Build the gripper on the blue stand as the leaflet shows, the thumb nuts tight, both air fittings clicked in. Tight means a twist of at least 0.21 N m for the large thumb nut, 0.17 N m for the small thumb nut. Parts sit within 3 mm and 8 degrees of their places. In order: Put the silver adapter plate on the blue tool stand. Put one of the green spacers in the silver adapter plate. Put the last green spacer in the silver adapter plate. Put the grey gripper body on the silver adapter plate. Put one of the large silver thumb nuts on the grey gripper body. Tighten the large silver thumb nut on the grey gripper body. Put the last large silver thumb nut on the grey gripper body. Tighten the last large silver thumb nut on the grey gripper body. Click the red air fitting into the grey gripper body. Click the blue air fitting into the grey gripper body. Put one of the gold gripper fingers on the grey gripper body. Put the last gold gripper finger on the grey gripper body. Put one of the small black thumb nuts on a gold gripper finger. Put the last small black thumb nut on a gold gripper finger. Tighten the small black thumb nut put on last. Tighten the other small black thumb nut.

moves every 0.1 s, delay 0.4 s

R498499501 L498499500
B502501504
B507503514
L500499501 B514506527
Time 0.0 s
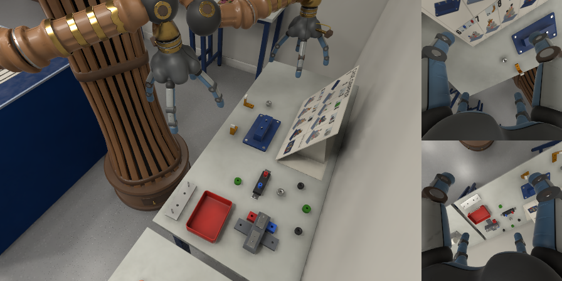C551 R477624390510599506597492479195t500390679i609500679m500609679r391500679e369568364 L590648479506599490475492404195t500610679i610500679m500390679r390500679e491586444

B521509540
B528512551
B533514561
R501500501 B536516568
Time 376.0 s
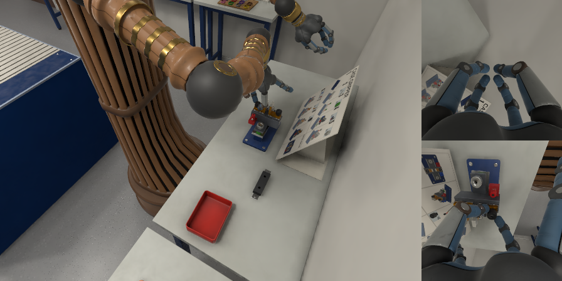C551 R546672439515599504473500596022t500480679i646500658m500521680r357500660e497576343 L631653514579561491533470590019t500519679i520500679m500481679r481500679e539588615

R499499500500533500500i492500506m500486492r508500506
R498499501500544499500i492500506m499486492r508500506e503523511
R498499501499547500500i492500505r507500505
R499499501499548500500i492500505r507500504
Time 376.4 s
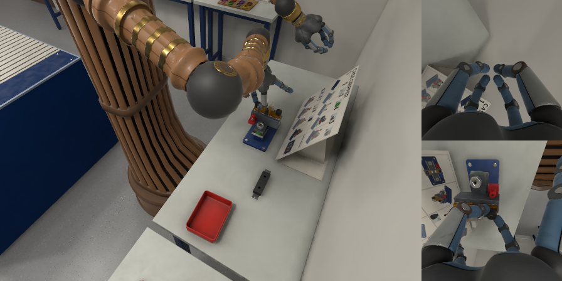C551 R546673439515599504477500597019t500481678i642500661m501520679r359500662e497578344 L631653514579561491533470590019t500519679i520500679m500481679r481500679e539588615

R500499501500549500500i492500505e503526517
R500499501500550500500i492500505m498486493r505500503
R500499500499552500500i492500505r507500504
R499499500499548499500i491500504m497487493r507500504e501525517
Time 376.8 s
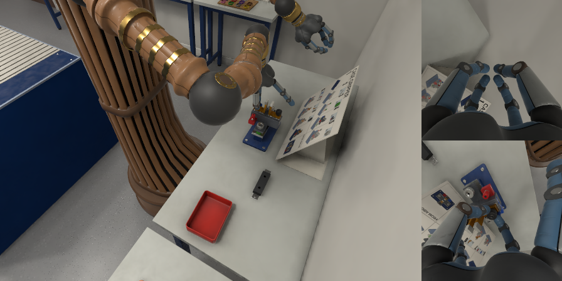C551 R546673440514599494541500591018t500482678i632500668m501519678r368500669e498589349 L631653514579561491533470590019t500519679i520500679m500481679r481500679e539588615

R499499500499528499500i492500504r505500502
R499499500500509500500r503500501
Rr503500501
Rr504500502
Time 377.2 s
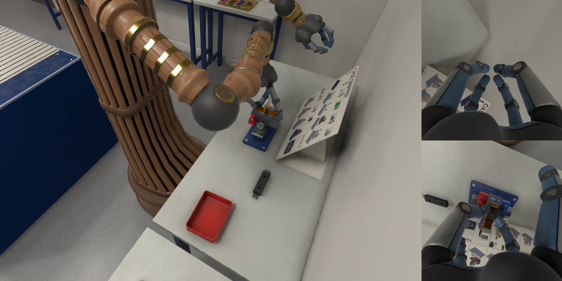C551 R546673440505599486593501536018t500482678i623500674m501519678r376500674e498601356 L631653514579561491533470590019t500519679i520500679m500481679r481500679e539588615

Rt500507496m499491495r503500501
Rt500502499m500497499r499500500
R499499499500494499500t500499500i501500500m500501500r497500499
R498499499500474499500t500499500m500501500
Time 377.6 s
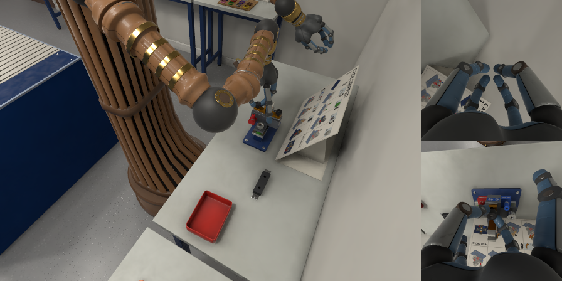C551 R546673440503599485598501521018t500482678i616500677m501519678r381500676e498602357 L631653514579561491533470590019t500519679i520500679m500481679r481500679e539588615

R497499499500455500500t500498500m500502500e503475487
R497499498500449500500t500498500m500503500
R498499498500449500500t500498499e500470483
R498500498501450500500t500498500i506500496r494500497
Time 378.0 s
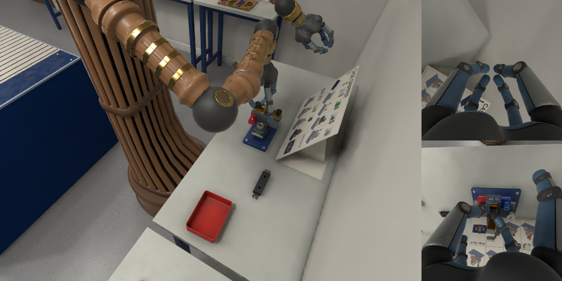C551 R546673440506599486593500537022t500479679i617500677m500521679r380500676e498600355 L631653514579561491533470590019t500519679i520500679m500481679r481500679e539588615

R498499498501451500500i515500492r486500491e498472486
R497499498500453500500i520500488m500501500r485500490
R498499498500454500500t500499500i518500488r485500490
R499499499501464500500i512500491r487500490
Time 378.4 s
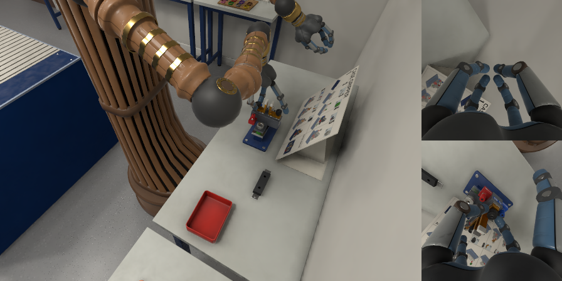C551 R546673440514599494540500592026t500477678i618500676m500523679r379500675e498587348 L631653514579561491533470590019t500519679i520500679m500481679r481500679e539588615

R499499499501482500500i509500492r491500492e499489496
Ri506500495r495500496
Ri504500496r497500497
Rr497500497
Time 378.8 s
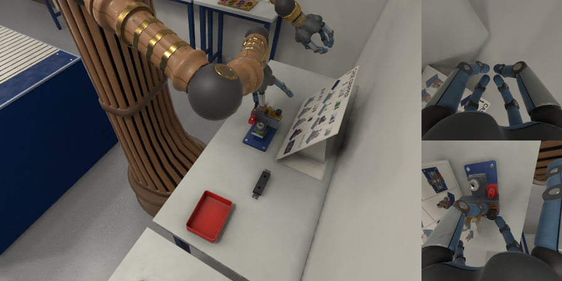C551 R546673439515599503476500597028t500476679i639500663m500524679r359500662e497577344 L631653514579561491533470590019t500519679i520500679m500481679r481500679e539588615

Rt500504500m500495500r495500496
hold
R498499500500501500500t500504500i501500500m500495500
Rt500504500m500499499
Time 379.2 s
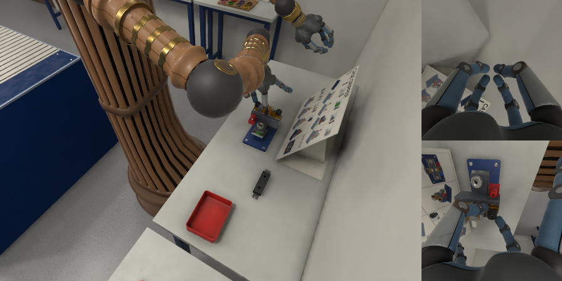C551 R546673439515599504472500596029t500476679i645500658m500524679r360500663e497576343 L631653514579561491533470590019t500519679i520500679m500481679r481500679e539588615

R499499500500501500500t500501500m500497499
R499500499500502500500t500504498i497500502m500492496r499500499
R498500500500510500500t500507495i494500506m500486493r504500503
R498499500500528500500t500509495i490500508m500484492r508500506
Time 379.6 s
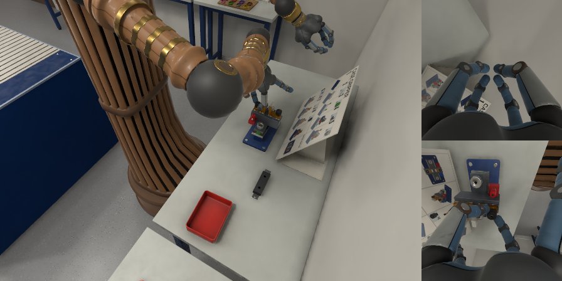C551 R546672440515599504473500596021t500480679i647500657m500521679r356500660e497576343 L631653514579561491533470590019t500519679i520500679m500481679r481500679e539588615

R499499500500541500500i491500507m499485492r509500507
R499499501500547500500i492500506r506500504e504525513
R499499501499548500500i492500505r502500501
R499499501499549500500i492500505r501500500
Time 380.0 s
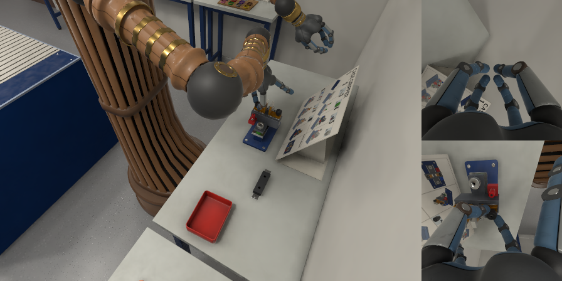C551 R546673440515599501493500600018t500481678i640500663m501519679r363500665e497579344 L631653514579561491533470590019t500519679i520500679m500481679r481500679e539588615

R499499501499550499500i493500504e503526517
R500499500499551499500i492500505
R500499500500551500500e500526517
R499499500500535500500
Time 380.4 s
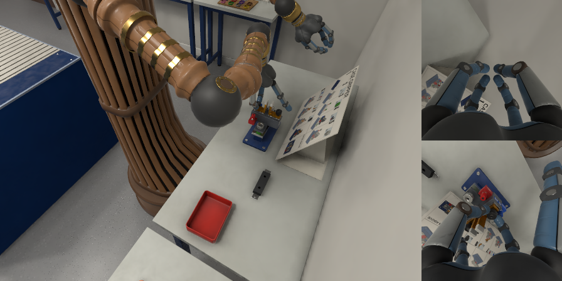C551 R546673440512599491561500579018t500481678i629500670m501519679r375500673e498591350 L631653514579561491533470590019t500519679i520500679m500481679r481500679e539588615

hold
hold
R498499499500500500500t500509495m496486493r494500496
hold
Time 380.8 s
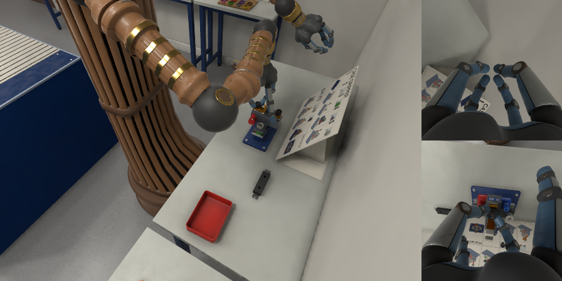C551 R546673440503599485597500523018t500481678i622500675m502519678r377500675e498602356 L631653514579561491533470590019t500519679i520500679m500481679r481500679e539588615

Rt500508496m497488494
Rt500503498m499495497r498500499
R499499499500498499500t500499500m501500500r501500500
R498499499500481499500t500499500m501501500
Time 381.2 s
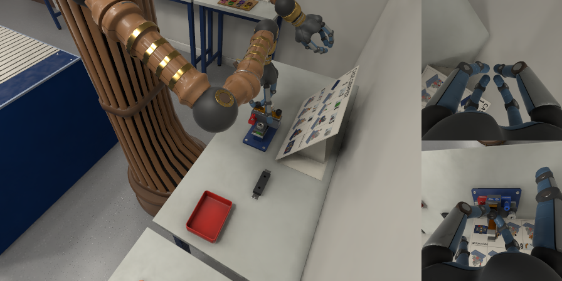C551 R546673440503599485598500521018t500481678i621500675m501519679r377500674e498602357 L631653514579561491533470590019t500519679i520500679m500481679r481500679e539588615

R497499499500460500500t500498500m500502500e503478489
R497499499500449500500t500498500m500502500r502500502
R498499499500448500500t500497500i505500497m500503499r498500500e501470484
R498499498500450500500t500498500i507500496r496500498
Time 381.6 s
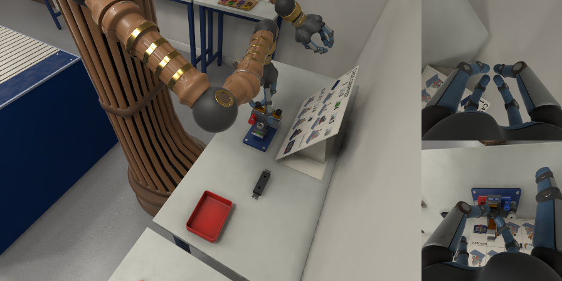C551 R546673440505599486595500532021t500480679i621500675m501520679r378500675e498600356 L631653514579561491533470590019t500519679i520500679m500481679r481500679e539588615

R498499498501451500500i513500492r487500491
R498499498501452500500i514500491m499501500r487500491e497473486
R499499498500454500500t500499500i512500491r482500486
R498499498500459500500i508500494
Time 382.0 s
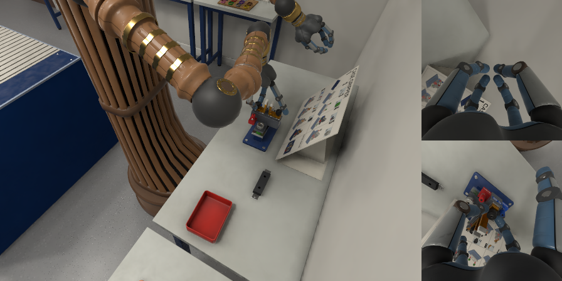C551 R546673440514599492545501589027t500477678i625500673m501523678r376500674e498588349 L631653514579561491533470590019t500519679i520500679m500481679r481500679e539588615

R498499499501476500500i505500496r491500493
Rr492500493
Ri505500496
Ri505500495
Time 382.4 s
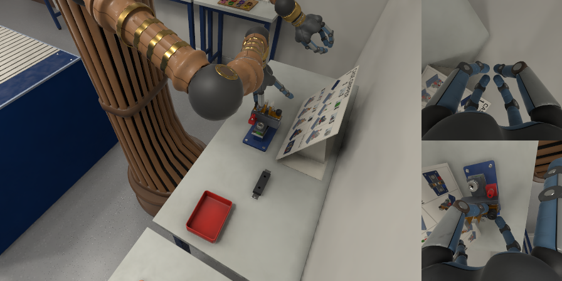C551 R546673439515599503478501598029t500476678i637500665m500524678r363500665e497577344 L631653514579561491533470590019t500519679i520500679m500481679r481500679e539588615

Rt500502500m500498500r495500495
R499499499t500504500m500496500
R499499499500501500500
Rt500504500m500496500
R499499500500501500500t500504500m499500500
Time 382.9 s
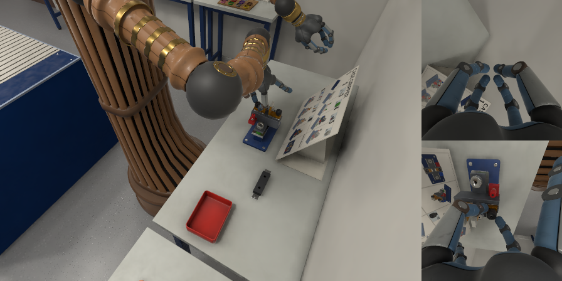C551 R546673440515599505472500596029t500476678i642500661m500524678r359500662e497576343 L631653514579561491533470590019t500519679i520500679m500481679r481500679e539588615

R499499500500501500500t500504500
R499500500500506500500t500502498i504500496m500494497r495500496
R498500500500522500500t500505496i501500499m500488494r499500499e502510505
R498500501500538500500t500508495i497500503m500484492r503500503
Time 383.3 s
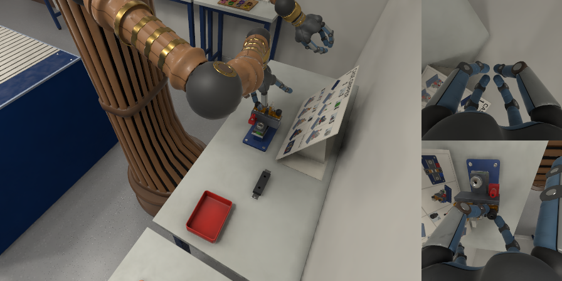C551 R546672439515599504473500596021t500480679i641500662m500521679r360500663e497576343 L631653514579561491533470590019t500519679i520500679m500481679r481500679e539588615

R498499501500546500500i494500504r508500506
R499499501499547500500i494500505m498486493r508500506e505525515
R499500501499546500500t500509495i493500505m498487493r507500505
R499499500499541500500i492500505m497487493r507500505
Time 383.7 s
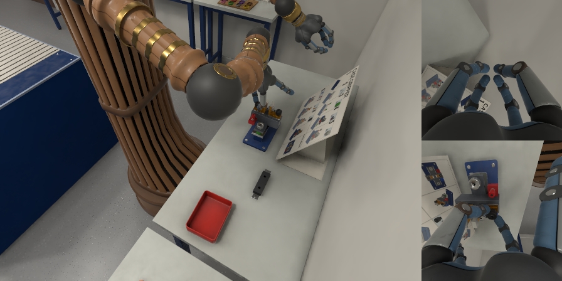C551 R546672439515599501496499600019t500481678i639500664m501520678r359500662e497581345 L631653514579561491533470590019t500519679i520500679m500481679r481500679e539588615

R498499500500525500500i494500504r505500503
hold
Rt500507496i495500502m494489495
Rt500506497i497500502m494491496r503500502
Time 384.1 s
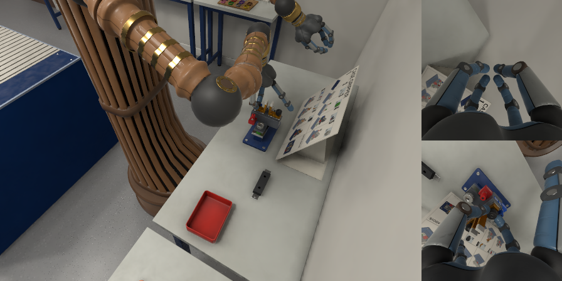C551 R546673440512599491561500579018t500481678i632500669m503519678r368500669e498592351 L631653514579561491533470590019t500519679i520500679m500481679r481500679e539588615

Rt500505498i499500500m496493497
Rt500501500i503500499m499497499r501500500
R499500499500495499500t500499500m501500500r499500499
R499500499500478499500i502500499m501501499e502484494
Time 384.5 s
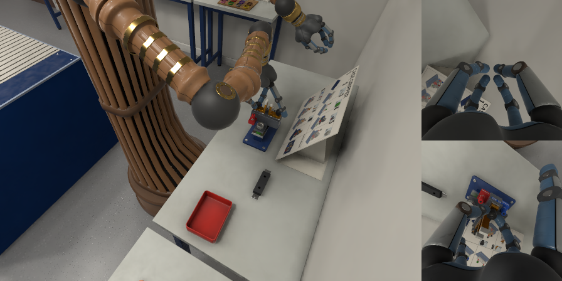C551 R546673440510599489572500570019t500481678i624500673m503519678r373500672e498594352 L631653514579561491533470590019t500519679i520500679m500481679r481500679e539588615

R498499498500461500500t500498499m500502499r498500499
R498499498500454500500i501500499m500502499
R498499498500453500500t500498500i502500499m500502500e498474487
R499499498500454500500i502500498
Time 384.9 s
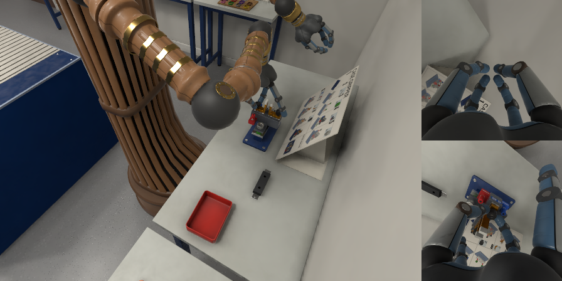C551 R546672440511599490569500572020t500480679i627500672m503520679r375500673e498593351 L631653514579561491533470590019t500519679i520500679m500481679r481500679e539588615

R498499498501458500500i513500491m499501501r492500495
R498499499501474500500t500499500r489500493
Ri517500487m498501500r489500492
Rt500499500i513500490m498501500r494500495
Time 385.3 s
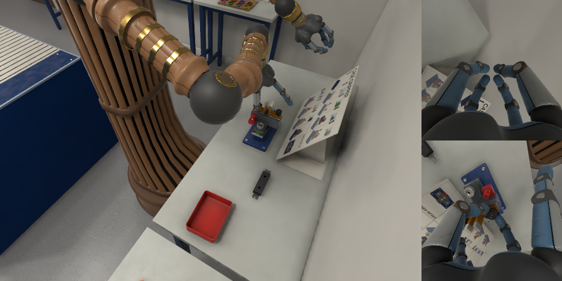C551 R546673439516599499503501600025t500478678i624500674m503523678r373500672e498579345 L631653514579561491533470590019t500519679i520500679m500481679r481500679e539588615

Ri510500492r495500496
Rt500501501i510500491m499498501r491500492
Rt500504501m499496501
Rm499495500
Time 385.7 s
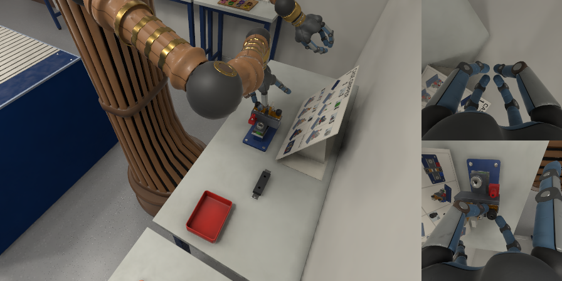C551 R546673439515599504472500596027t500477678i634500667m502523678r363500666e497576343 L631653514579561491533470590019t500519679i520500679m500481679r481500679e539588615

R499499499500501500500t500505500m500494500
Rt500506497i504500496m500490495r496500496
R499500500500501500500t500518488i501500499m500473482r499500499
R499500500500505500500t500527480i498500502m500459468r503500502e502499501
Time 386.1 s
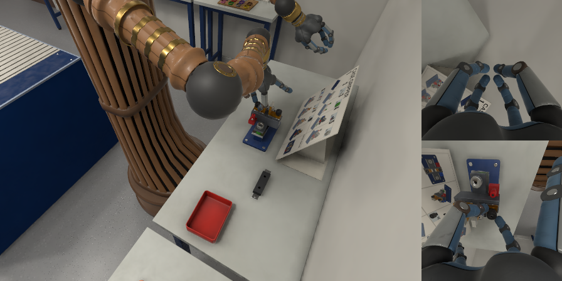C551 R546673439515599504472500596024t500479679i641500662m500522680r359500662e497576343 L631653514579561491533470590019t500519679i520500679m500481679r481500679e539588615

R499499500500520500500t500525482i495500504m500462471r506500505
R500498500500535500500t500528480i494500505m500459467r506500505
R500498500500543500500t500528480i493500505m498458466r504500503
R499498500499541500500m493458466r504500502e504521512
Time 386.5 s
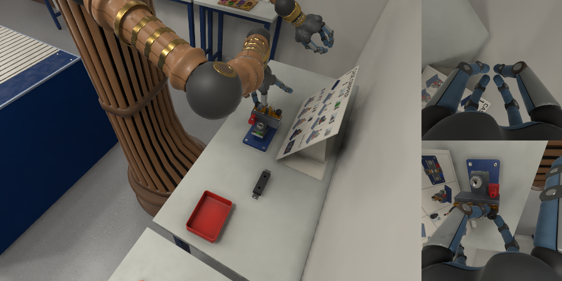C551 R546673440515599504474500597017t500482678i639500663m500519678r360500663e497576344 L631653514579561491533470590019t500519679i520500679m500481679r481500679e539588615

R498498500499525499500t500529480i497500502m488459467r503500502
R497498500499509499500
Rt501529479i501500499m486460468r505500503
R498498500t501529479m485459467r504500502
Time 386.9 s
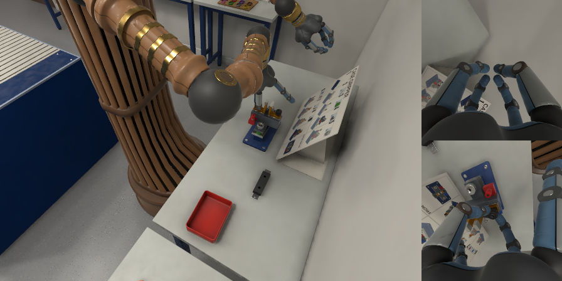C551 R547673439514599497526499596015t500483677i631500670m509517677r368500669e498586347 L631653514579561491533470590019t500519679i520500679m500481679r481500679e539588615

R498498500500502500500t501529479r503500502
R498498500500513500500t501529479m484459467r503500502
R498498500500523500500t502529479r504500502
R498498500500518500500t502529479r501500501
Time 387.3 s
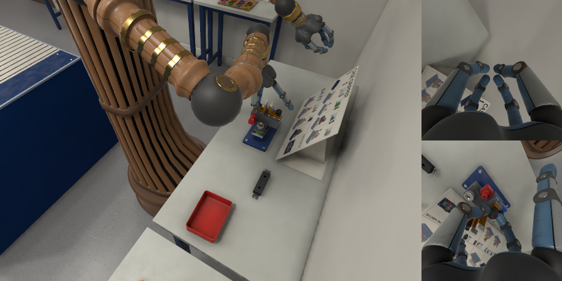C551 R547673439515599494541500591015t500483677i627500672m509517677r371500671e498587348 L631653514579561491533470590019t500519679i520500679m500481679r481500679e539588615

Rt502529479m484459467r501500500
Rt503529479
Rt502529479m483459467r498500499
Rt503529479r502500501
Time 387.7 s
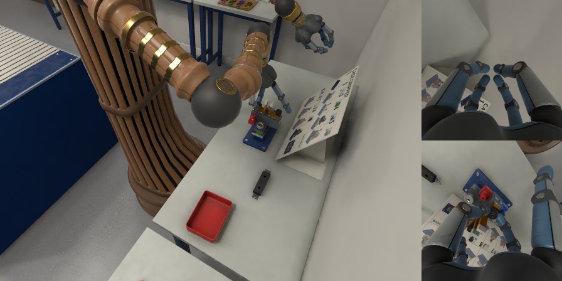C551 R547673439513599491559500581015t500483677i624500674m507517677r377500674e498591350 L631653514579561491533470590019t500519679i520500679m500481679r481500679e539588615

Rt503529479m483459467r502500501
Rt503529479r499500499
R498497500t503529479m483459467r500500499
Rt503529479r501500500
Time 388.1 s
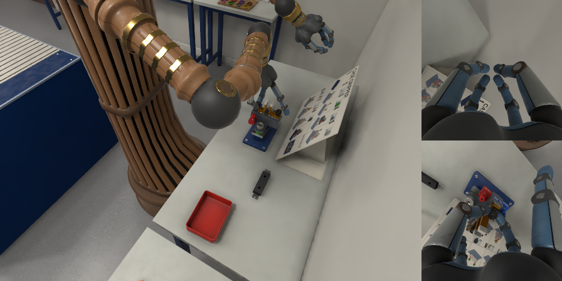C551 R547673439513599491561500580015t500483677i624500674m507517677r375500673e498591350 L631653514579561491533470590019t500519679i520500679m500481679r481500679e539588615

Rt504529479r504500502
R499497499500501500500t504529479r505500502
Rt504529479
R499498499500508500500t504529479r504500501e502500502
